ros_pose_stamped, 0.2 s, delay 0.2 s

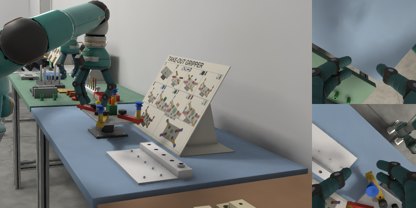R 409 -273 1010, 1 1 -100, -78 63 0, 42, tips 0 -30 146, 12 29 147, -12 29 147. L 391 335 1005, 0 0 -100, -78 -63 0, 41, tips 0 30 145, 12 -29 146, -12 -29 146. Base. Camera 250 -1367 1217, 29 94 -19, 96 -29 5
right_pose: {position: {x: 0.4089, y: -0.2727, z: 1.0099}, orientation: {x: -0.432, y: 0.902, z: 0.002, w: 0.005}}
right_gripper: {position: 0.0420}
right_thumb: {thumb_x: 0.0000, thumb_y: -0.0303, thumb_z: 0.1456}
right_index: {index_x: 0.0115, index_y: 0.0291, index_z: 0.1467}
right_middle: {middle_x: -0.0115, middle_y: 0.0287, middle_z: 0.1468}
left_pose: {position: {x: 0.3914, y: 0.3345, z: 1.0049}, orientation: {x: 0.902, y: -0.432, z: -0.002, w: 0.000}}
left_gripper: {position: 0.0414}
left_thumb: {thumb_x: 0.0000, thumb_y: 0.0298, thumb_z: 0.1453}
left_index: {index_x: 0.0115, index_y: -0.0288, index_z: 0.1462}
left_middle: {middle_x: -0.0115, middle_y: -0.0285, middle_z: 0.1464}
base: {forward: 0.0000, left: 0.0000, turn_left: 0.000}

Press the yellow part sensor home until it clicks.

right_pose: {position: {x: 0.4079, y: -0.2851, z: 1.0054}, orientation: {x: -0.432, y: 0.902, z: 0.001, w: 0.001}}
right_gripper: {position: 0.0419}
right_thumb: {thumb_x: 0.0000, thumb_y: -0.0307, thumb_z: 0.1464}
right_index: {index_x: 0.0115, index_y: 0.0292, index_z: 0.1467}
right_middle: {middle_x: -0.0115, middle_y: 0.0288, middle_z: 0.1467}
left_pose: {position: {x: 0.3918, y: 0.3346, z: 1.0048}, orientation: {x: 0.902, y: -0.432, z: -0.002, w: 0.000}}
left_gripper: {position: 0.0412}
left_thumb: {thumb_x: 0.0000, thumb_y: 0.0293, thumb_z: 0.1458}
left_index: {index_x: 0.0115, index_y: -0.0290, index_z: 0.1462}
left_middle: {middle_x: -0.0115, middle_y: -0.0279, middle_z: 0.1467}
base: {forward: 0.0001, left: 0.0000, turn_left: 0.000}
